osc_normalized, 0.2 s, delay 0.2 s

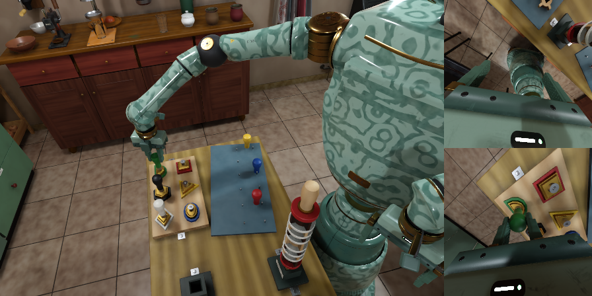R 481 -564 101, 0 0 -100, -67 75 0, 32. L 282 157 220, 4 0 -100, 0 -100 0, 110. Base. Camera 687 140 810, -42 -58 -70, -78 63 -6

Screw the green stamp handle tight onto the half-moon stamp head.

[-0.001, 0.000, 0.005, -0.003, 0.010, 0.004, 0.16, 0.000, 0.000, 0.000, 0.000, 0.000, 0.000, -1.00, 0.000, 0.000, 0.000]
